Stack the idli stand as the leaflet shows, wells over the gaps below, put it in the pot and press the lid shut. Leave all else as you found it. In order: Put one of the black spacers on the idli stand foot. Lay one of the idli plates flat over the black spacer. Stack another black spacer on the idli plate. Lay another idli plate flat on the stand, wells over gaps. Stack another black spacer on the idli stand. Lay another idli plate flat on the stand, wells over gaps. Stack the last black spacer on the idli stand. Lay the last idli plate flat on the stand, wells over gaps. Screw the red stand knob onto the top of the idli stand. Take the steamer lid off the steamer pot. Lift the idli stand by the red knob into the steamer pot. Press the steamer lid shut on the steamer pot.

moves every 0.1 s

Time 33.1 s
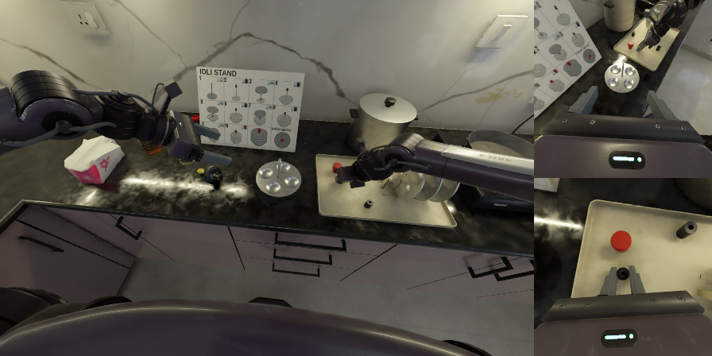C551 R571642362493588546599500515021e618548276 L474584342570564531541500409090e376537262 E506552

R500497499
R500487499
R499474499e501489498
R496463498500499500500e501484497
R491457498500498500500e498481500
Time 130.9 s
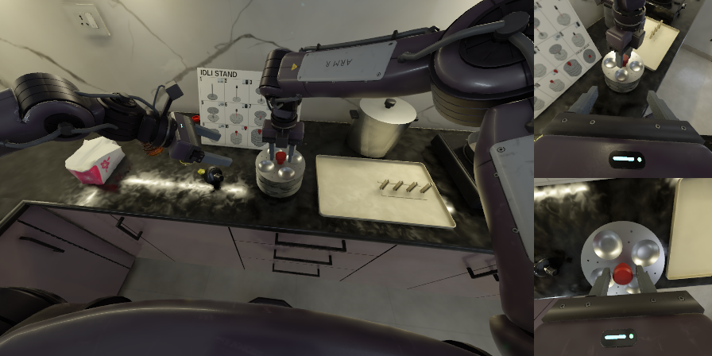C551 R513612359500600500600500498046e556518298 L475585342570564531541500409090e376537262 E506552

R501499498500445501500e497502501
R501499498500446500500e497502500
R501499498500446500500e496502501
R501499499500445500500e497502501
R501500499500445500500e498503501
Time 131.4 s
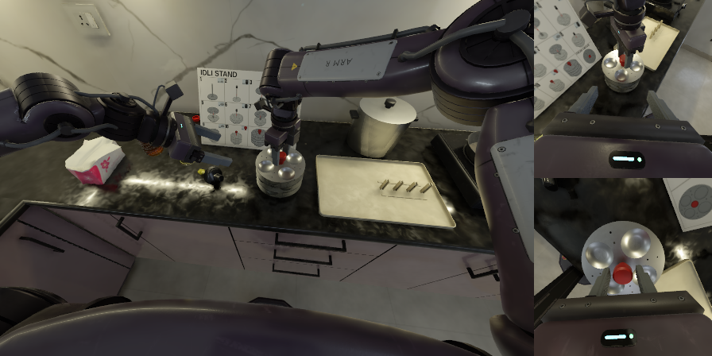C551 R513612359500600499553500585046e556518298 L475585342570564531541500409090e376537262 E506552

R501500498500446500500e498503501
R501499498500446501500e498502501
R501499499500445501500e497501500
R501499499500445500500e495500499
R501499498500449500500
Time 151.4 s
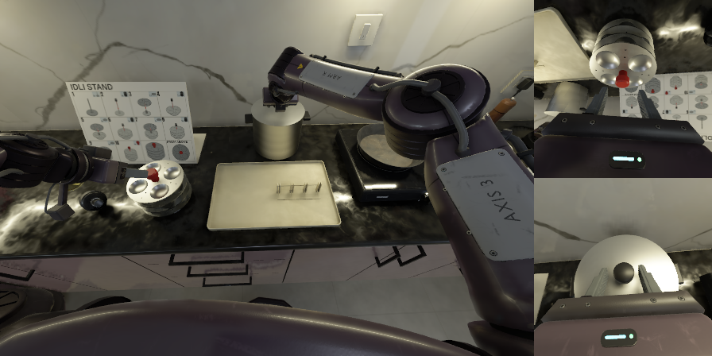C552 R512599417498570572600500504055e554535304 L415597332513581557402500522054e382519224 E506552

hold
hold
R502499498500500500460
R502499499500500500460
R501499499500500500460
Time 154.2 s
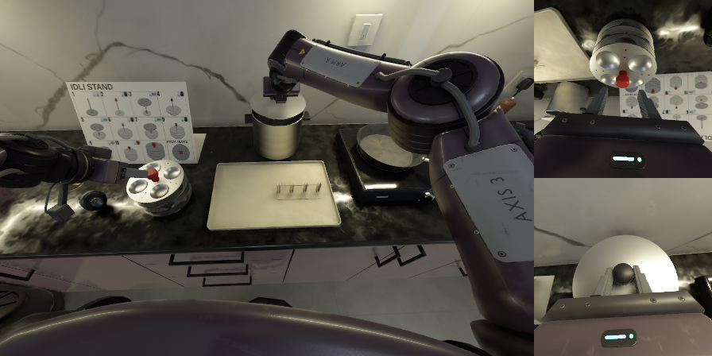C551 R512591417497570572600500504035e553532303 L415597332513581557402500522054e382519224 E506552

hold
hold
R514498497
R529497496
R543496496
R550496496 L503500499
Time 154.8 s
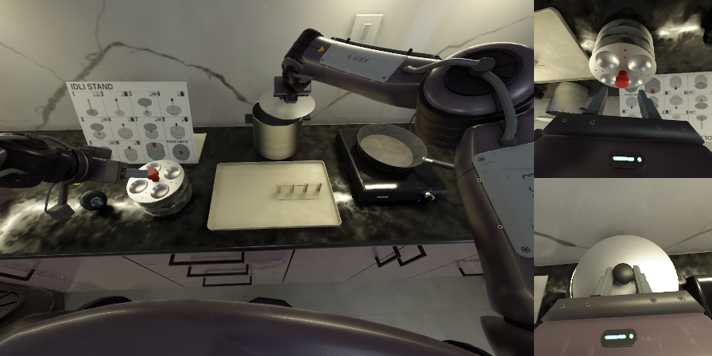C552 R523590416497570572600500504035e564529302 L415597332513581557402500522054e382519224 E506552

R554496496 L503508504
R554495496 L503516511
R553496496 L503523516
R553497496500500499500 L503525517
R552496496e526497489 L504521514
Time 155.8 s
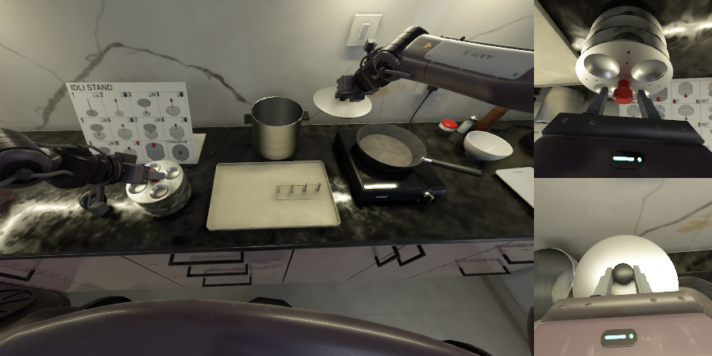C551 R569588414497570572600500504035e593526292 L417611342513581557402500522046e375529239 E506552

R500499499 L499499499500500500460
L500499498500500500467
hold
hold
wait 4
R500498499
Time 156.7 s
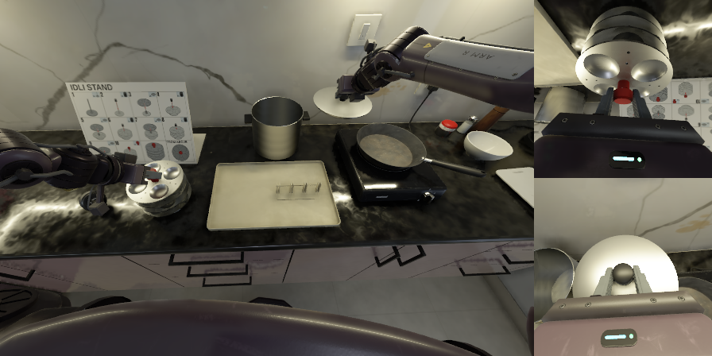C552 R569588414498570572600500504035e593526292 L417611342513581557402500522032e375529239 E506552

hold
hold
hold
E500498
E500482
E500455
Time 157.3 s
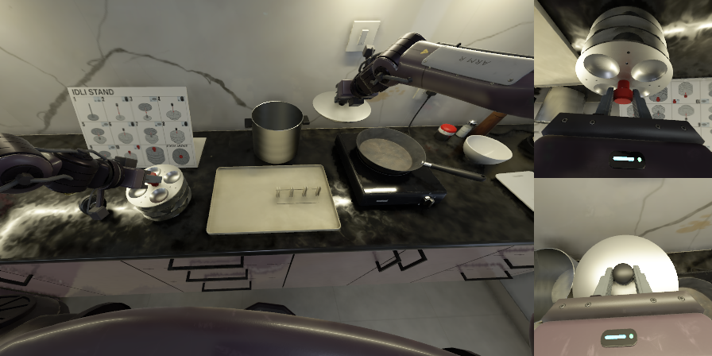C549 R569589414498570572600500504035e593526292 L417612342513581557402500522032e375530238 E506550

E500429
E500420
E500434
hold
hold
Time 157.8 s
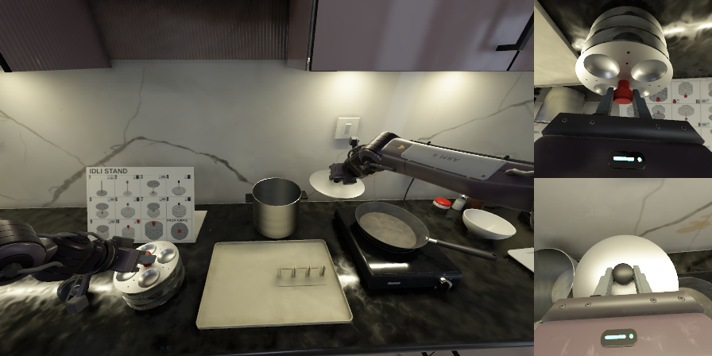C530 R569596410498570572600500504035e593533288 L417619338513581557402500522032e375536235 E506530

hold
hold
hold
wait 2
L500490498
L501481499
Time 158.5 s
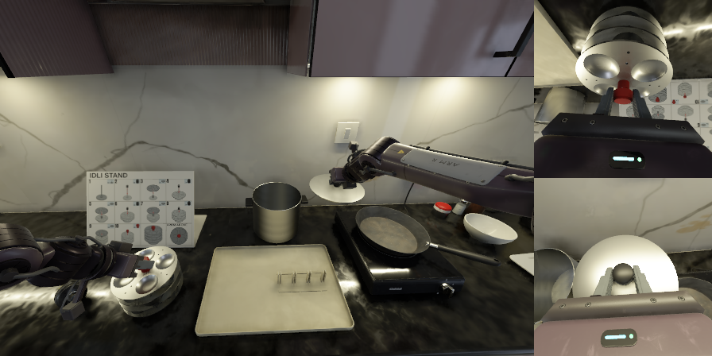C530 R570596410498570572600500504035e593533288 L417617338513582556402500522032e376536234 E506530

L509474506
L518472510
L525476515
L528482518502500500500
L527487518
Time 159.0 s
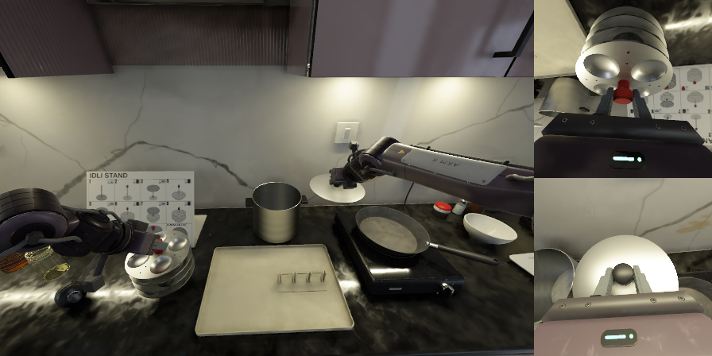C530 R570596410498570572600500504035e593533288 L428607345512582557402499522032e373549245 E506530

L525486516e507564546
L525483514502501499500e514550544
L527482513502502499500e518529543
L527482512501502499500e515507537
L526480511501502500500e512487531
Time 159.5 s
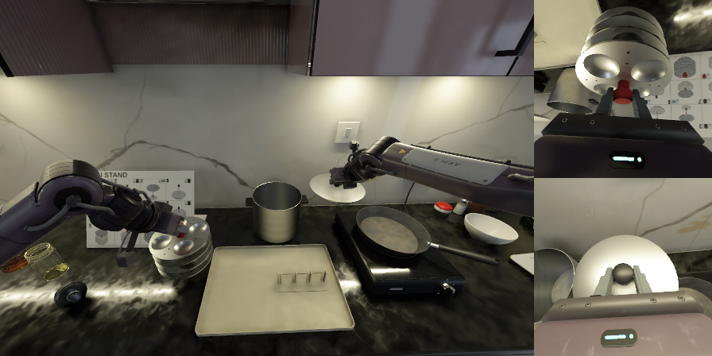C530 R570595410498570572600500504035e593533287 L441600353514581556403500524032e379569268 E506530

L524479511501502500500e509481525
L524477511502503499500e511478523
L529471512502504499500e515474527
Re496502503 L534465514501505500500e521470532
L538462516501505500500e526469533
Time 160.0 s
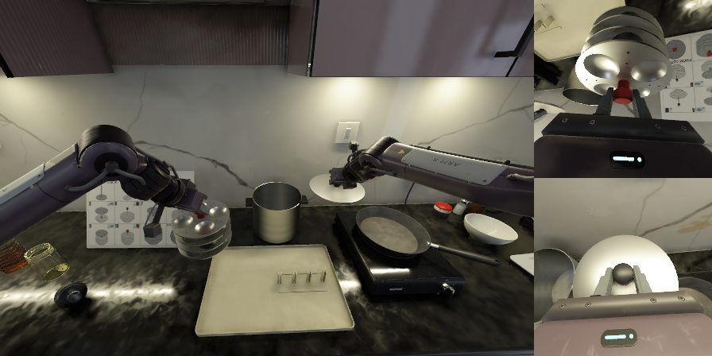C530 R570596410498570572600500504035e593533287 L456588361518582555405500531032e387557282 E506530

L539461517502505500500e528467529
L539462516502505499500e529465524
L538463516502506499500e530465520
L538466518502506500500e533462517
L538470522502505500500e537461514
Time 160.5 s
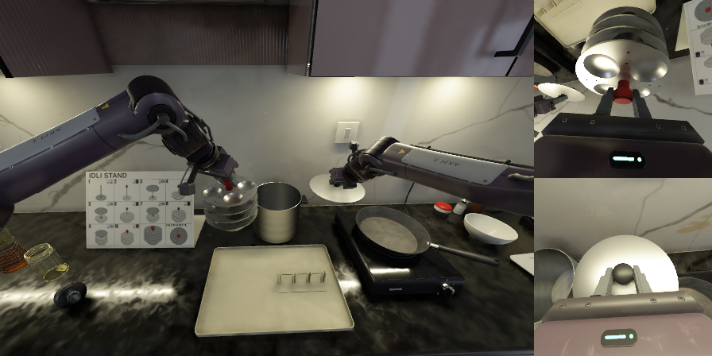C530 R569596409498570572600500504035e593533287 L475573371523581554408500540032e402537294 E506530

L538477527501505500500e541464513
L538483531501505500500e545470512
L536489534502505500500e548482515
L534494536502504499500e552493519
L533498537501504499500e556501519
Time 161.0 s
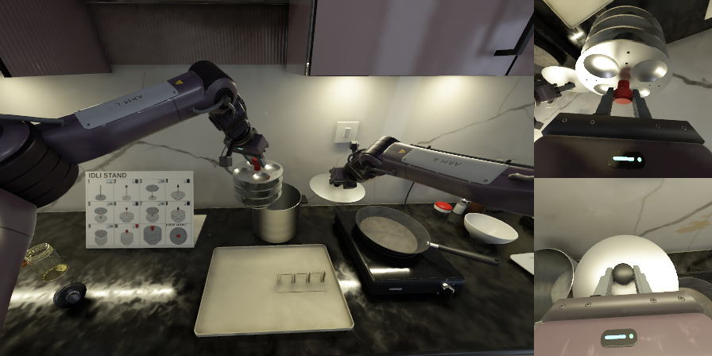C530 R569596409498570572600500504035e593533287 L497566392528581551413500549032e425524301 E506530

L532501537501504499500e563505517
L529506534501503500500e568510513
L526509530501502500500e572514507
L520510522e568519502
L513507514e558521498
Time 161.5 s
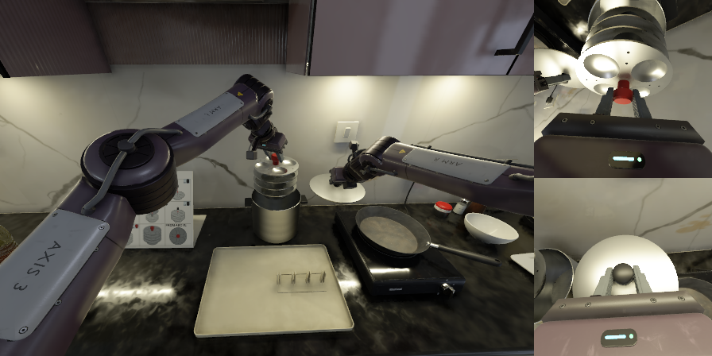C530 R569596409498570572600500504035e592532286 L511571409531581550415500553032e458529305 E506530

L505502505e538517498
Le517509499
L495498494
hold
hold
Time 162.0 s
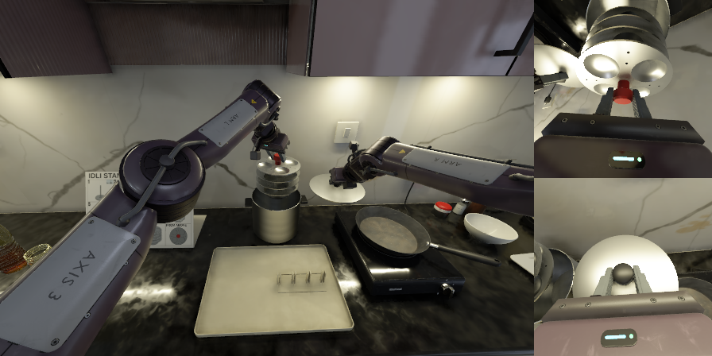C530 R569596409498570572600500504035e593532287 L513573412530581550415500552032e467532305 E506530

hold
hold
hold
hold
hold
L495510493
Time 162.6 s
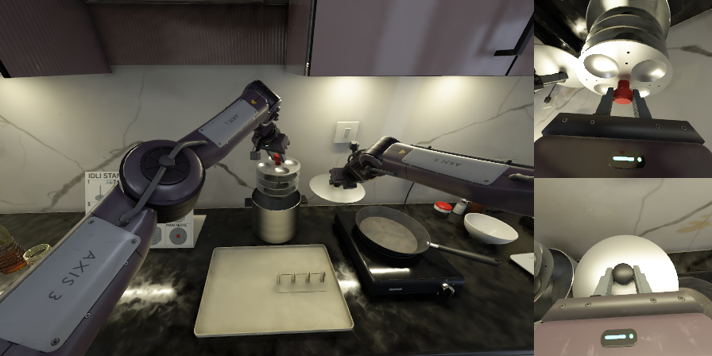C530 R569596409498570572600500504035e593532287 L513573412530581550415500552032e467533304 E506530

L494524493
L494534492
L495538493
L497541494
L498541495500500499500
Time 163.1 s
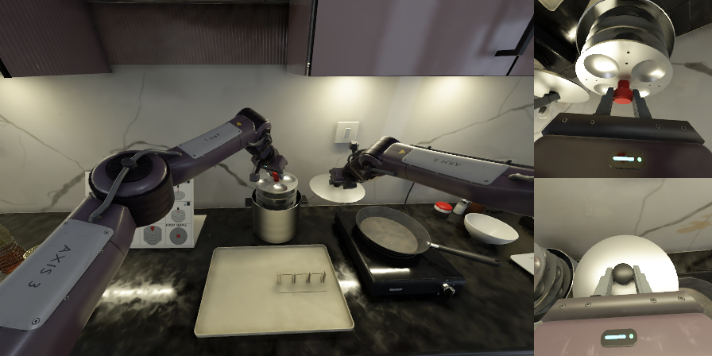C530 R569596409498570572600500504035e593532287 L512592411531581551415500552032e453539309 E506530

L499540495
L499539495
L499535495
L498529496
L498520496
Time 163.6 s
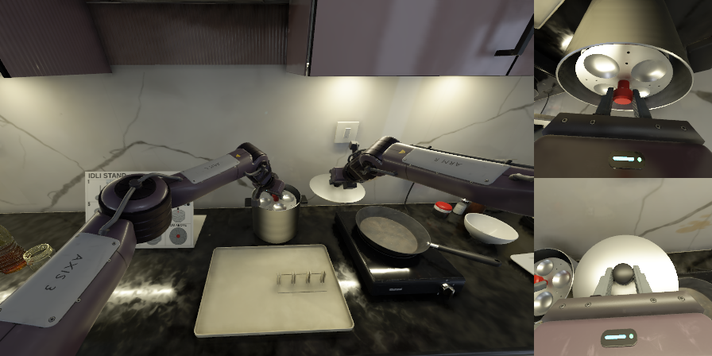C530 R569596409498570572600500504035e593532286 L512615411531580551415500552032e449550311 E506530

L498515497500500500518
L499506497
hold
hold
L498503496
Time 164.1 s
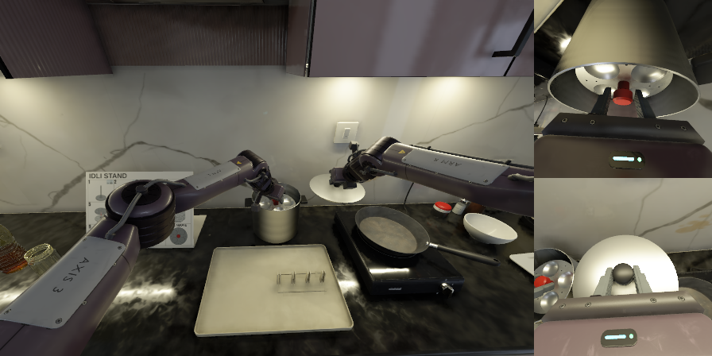C530 R569596409498570572600500504035e593533287 L512619411531580551415500552049e450552312 E506530

hold
hold
hold
hold
R499498498
L497499496
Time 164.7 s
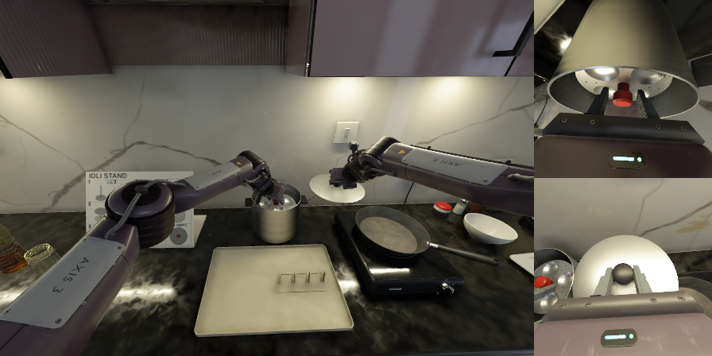C530 R569596409498570572600500504035e593533287 L512619411531581551415500552050e449552312 E506530

hold
hold
hold
L495489492e498493500
L492477487e486484498
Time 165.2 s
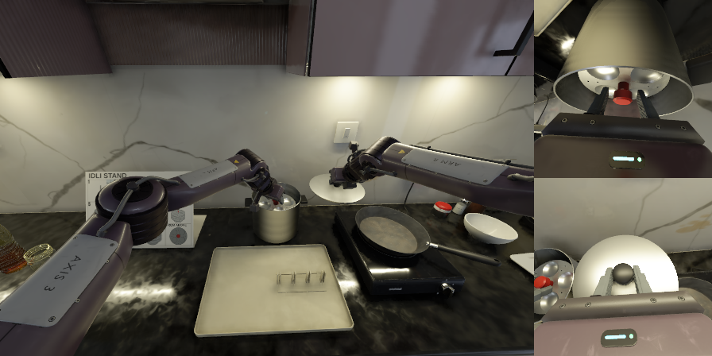C530 R569596409498570572600500504035e592533287 L511616409531581551415500552050e447550312 E506530

L488466482
R497497497 L485462478499502500504
R487496498 L480466478498510499500
R474495499501500500500 L473476480497518499500
R461494501 L462487483498520499500
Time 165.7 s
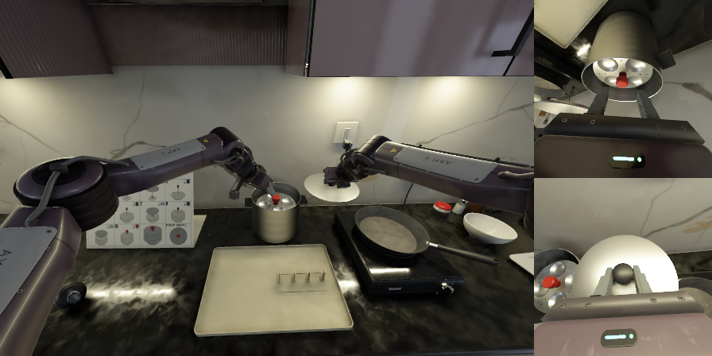C530 R564595410498569572600500504035e590532289 L502600400538581544423502563050e429540309 E506530

R453492501 L455496485500519499500
R449492501501500500500 L453501486501516500500
R448492500 L456503488501512501500
R450495500 L467503491501508500500
R451496500501500500500 L478503493501505500500
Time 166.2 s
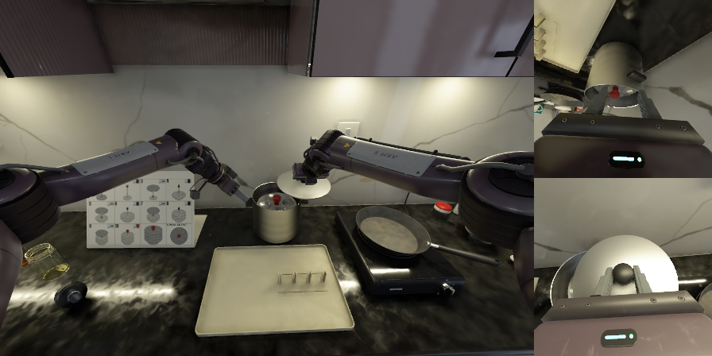C530 R538592411498569573600500504035e575532294 L480601394549581534442501581054e412540301 E506530

R452500501 L490501496
R453504501 L498499498
R459512500
R467519499499500500500
R482520498
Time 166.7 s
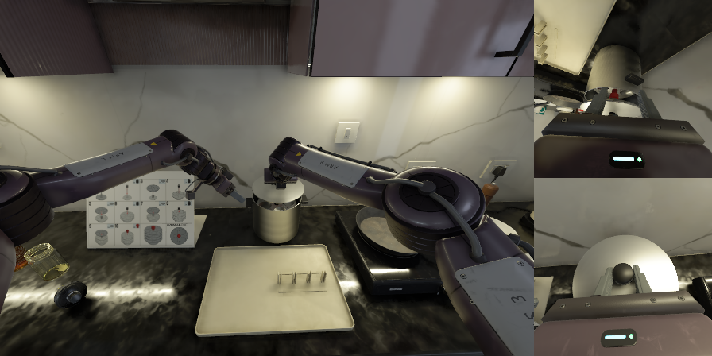C530 R512599412498569572600499504035e555539298 L477601393549581533443500582054e410540300 E506530

R495517498
R503509498
R503502497
hold
hold
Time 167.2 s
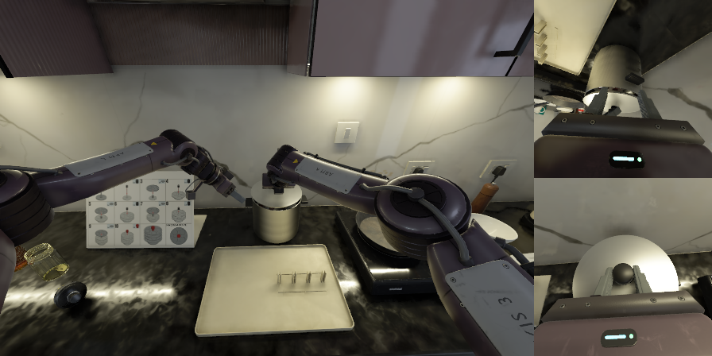C530 R512603412498569572600499504035e553542299 L477601393549581533443500582054e410540300 E506530

hold
hold
L502499499
L503499499
R502498497 L503499499
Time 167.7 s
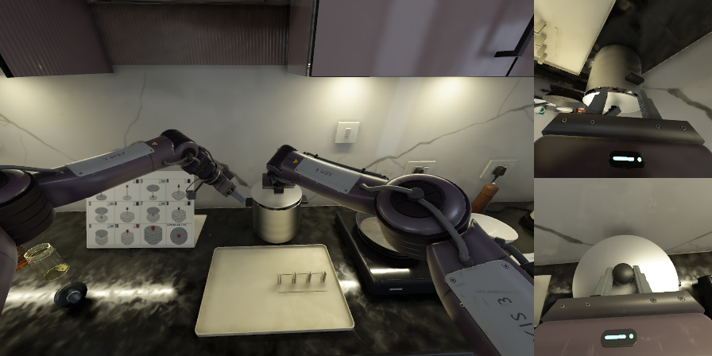C530 R512603412498569572600499504035e553542299 L478601393549581533443500582054e410540300 E506530

R502498497
hold
hold
R502500497
R502502496
R502503496
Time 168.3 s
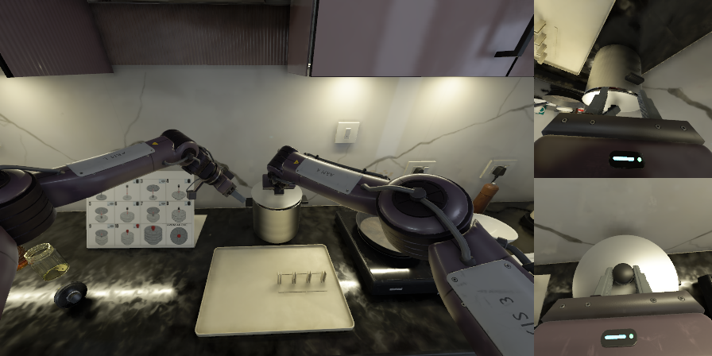C530 R512603412498569572600499504035e554542299 L478601394549581533443500582054e411540300 E506530

R502504497
R502504497
R502504497
R501503498
R500504497
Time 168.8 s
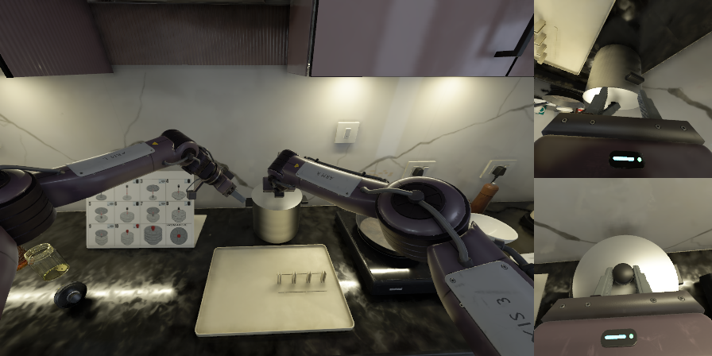C530 R512606412498569572600499504035e554543299 L478601394549581533443500582054e410540300 E506530

R501505497e493505501
R501508497
R501510497499500500500
R501512497
R500514497
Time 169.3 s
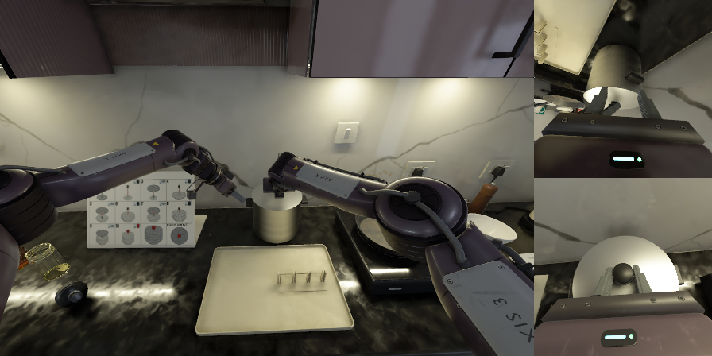C530 R512607413498568573600500503035e554543300 L478601394549581533443500582054e411541302 E506530

R500517496
R500519496
hold
hold
R501510496
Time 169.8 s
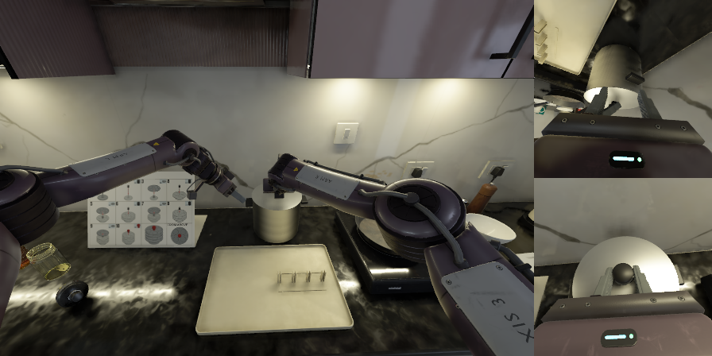C529 R512607414498567574600500503035e554544301 L478601395549580533443500582054e411541303 E506530

R502503497496499499525
R502502497
R501501497
hold
hold
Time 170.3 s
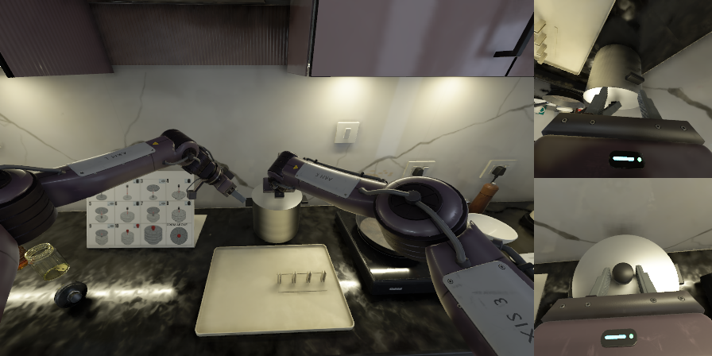C530 R512607412498569572600499504052e554543299 L478601394549581533443500582054e411540301 E506530

R502500497
hold
hold
hold
hold
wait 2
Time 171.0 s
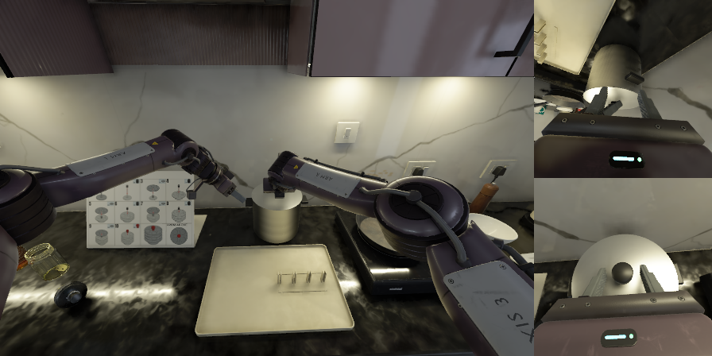C530 R512607412498569572600499504060e554543299 L478601394549581533443500582054e411540301 E506530

R501498496
R501491489
R502482480
R503476469
R503474461
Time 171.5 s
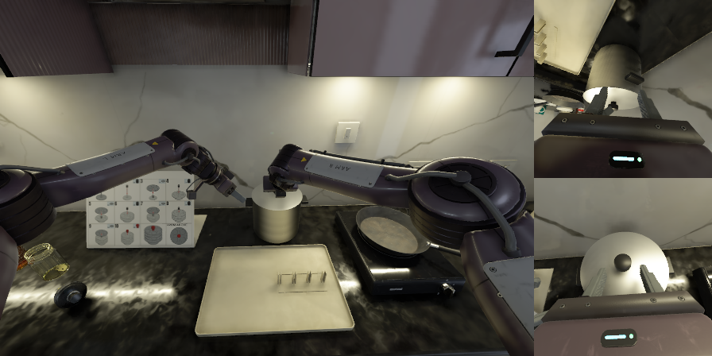C530 R513599402498569572600499504060e561535297 L478601393549581533443500582054e411540300 E506530

R503477456
R503480453
R502483454
R502485457
R502489466
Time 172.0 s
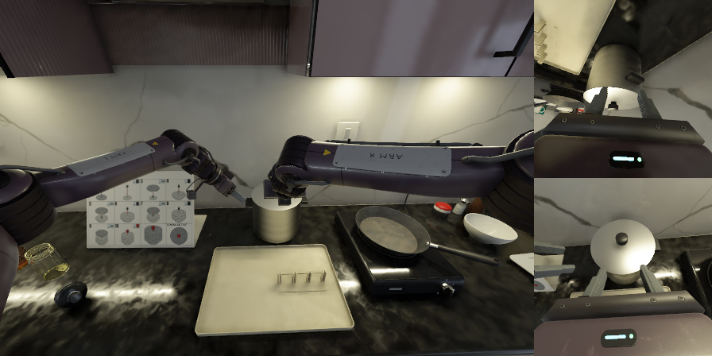C530 R513589379498569572600499504060e576523290 L478601394549581533443500582054e411540301 E506530

R502492477
R501496488
R501499495
hold
hold
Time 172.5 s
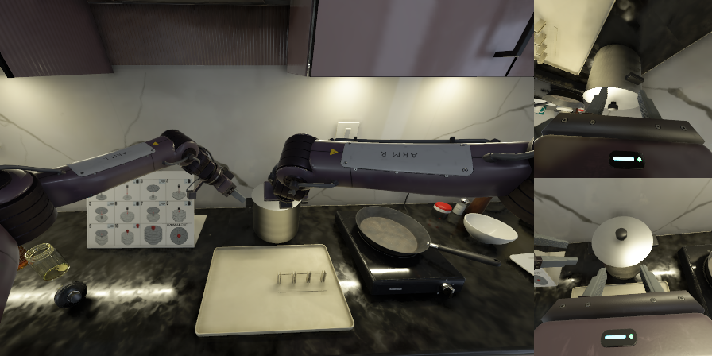C530 R514588375498569572600499504060e578521289 L478601394549581533443500582054e411540301 E506530

hold
hold
L499494488
L497490477
L495485467
L493482460
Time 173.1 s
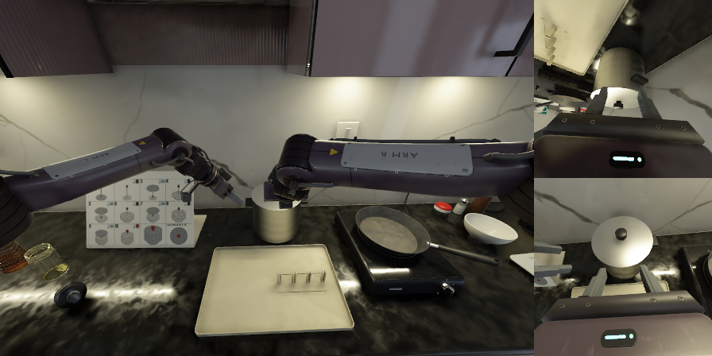C530 R514588374498570572600499504060e578521288 L476599387549581533443500582054e403539296 E506530

L494481459
L495483462
R502499499500500501500 L497488470e488496486
L498492479
L500495489
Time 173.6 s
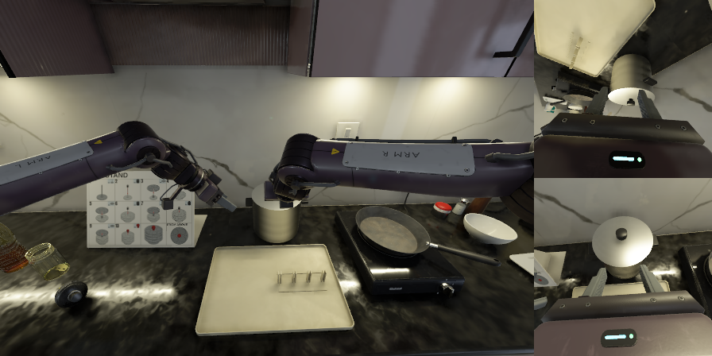C530 R514588375497569572600500504060e579522289 L473590369549580534443500582054e393538286 E506530

R501500499
hold
hold
hold
hold
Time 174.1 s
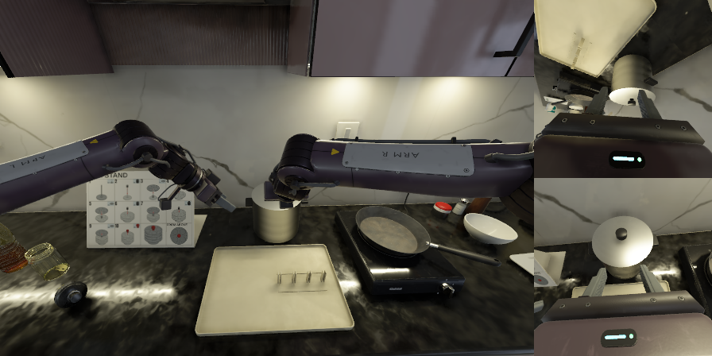C530 R514588375497570572600500504060e579522289 L473589368549581533443500582054e392538285 E506530

hold
R501499499
hold
hold
hold
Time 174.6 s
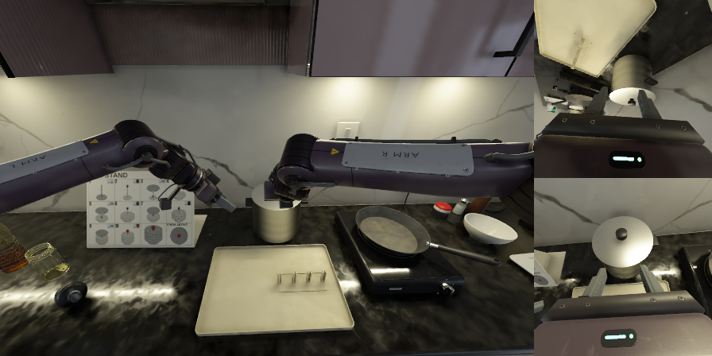C530 R514588375497570572600500504060e578522289 L473589368549581533443500582054e392538285 E506530

done
